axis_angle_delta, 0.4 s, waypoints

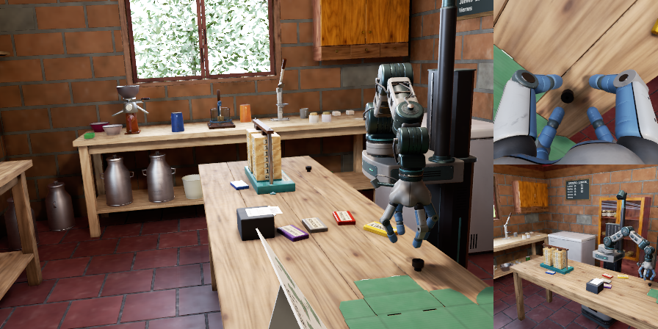R 238 600 86, 0 -1 -100, -100 -8 0, 65, tips 0 -42 157, 42 0 157, 0 42 158, -42 0 158. Base. Camera 713 1716 567, -4 -97 -22, -100 5 -5

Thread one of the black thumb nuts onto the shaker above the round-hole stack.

position: -1.1 3.6 -2.9; rotation: 0.09 0.01 1.00 4.8; gripper: 6.5; index: 0.0 0.0 0.0; middle: 0.0 0.0 0.0; ring: 0.0 0.0 0.0
base: 0.0 0.0 0.0
